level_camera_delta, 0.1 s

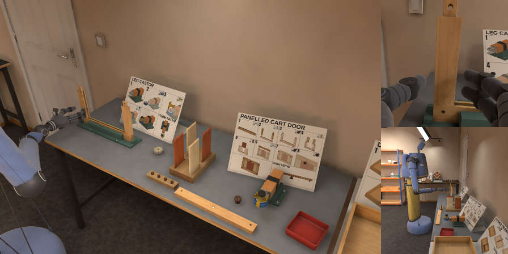R -689 975 1695, 51 0 86, 86 0 -51, 61, tips 0 -43 176, 15 41 178, -15 41 178. Base. Camera 1101, -1 54 84, 100 2 0

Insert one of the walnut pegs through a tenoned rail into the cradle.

R500500500500500500502t500498501i500502501m500502501 B500500500
